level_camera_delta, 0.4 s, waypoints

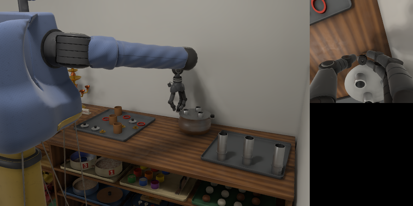R 147 684 1915, 0 100 1, 77 -1 63, 27, tips 0 -25 177, 15 24 178, -15 26 179. Base. Camera 823, 0 32 95, 100 1 0

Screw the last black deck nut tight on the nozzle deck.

R505499495500483500499t500500500i500500500m500497499 B500500500
